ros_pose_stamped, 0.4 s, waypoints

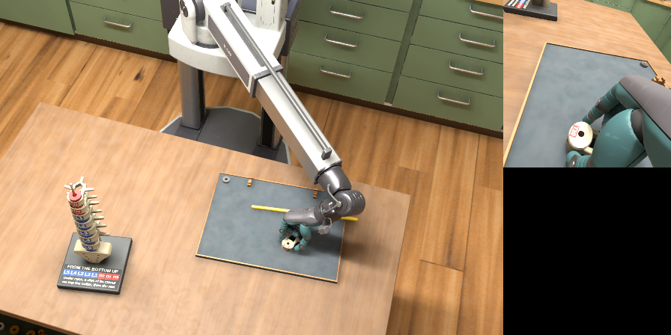R 648 435 29, 38 -11 -92, -28 -96 0, 20, tips 15 19 122, 15 72 123, 6 36 86, -9 32 78, -18 32 70. Base. Camera 1570 564 1615, -58 -15 -80, -29 96 3
pose: {position: {x: 0.6478, y: 0.4347, z: 0.0288}, orientation: {x: 0.969, y: -0.140, z: 0.200, w: 0.030}}
gripper: {position: 0.0199}
thumb: {thumb_x: 0.0153, thumb_y: 0.0194, thumb_z: 0.1218}
index: {index_x: 0.0154, index_y: 0.0724, index_z: 0.1232}
middle: {middle_x: 0.0064, middle_y: 0.0362, middle_z: 0.0863}
ring: {ring_x: -0.0089, ring_y: 0.0315, ring_z: 0.0785}
little: {little_x: -0.0183, little_y: 0.0324, little_z: 0.0699}
base: {forward: 0.0000, left: 0.0000, turn_left: 0.000}

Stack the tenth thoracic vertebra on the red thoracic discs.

gripper: {position: 0.0015}
thumb: {thumb_x: 0.0153, thumb_y: 0.0272, thumb_z: 0.1209}
index: {index_x: 0.0160, index_y: 0.0605, index_z: 0.1223}
middle: {middle_x: 0.0064, middle_y: 0.0355, middle_z: 0.0845}
ring: {ring_x: -0.0089, ring_y: 0.0306, ring_z: 0.0766}
little: {little_x: -0.0174, little_y: 0.0316, little_z: 0.0693}
base: {forward: 0.0001, left: 0.0000, turn_left: 0.000}
